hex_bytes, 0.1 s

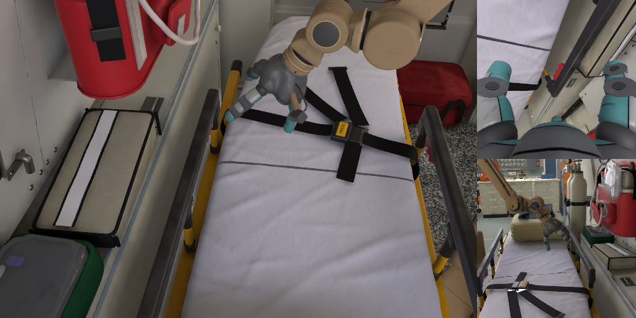R 41 531 704, -51 85 14, -82 -53 23, 133, tips 0 -78 120, 69 40 119, -68 39 119. Camera 708, 0 70 72, 100 0 0

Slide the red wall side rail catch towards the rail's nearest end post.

7FF800800800800800005800800800800800800800800800
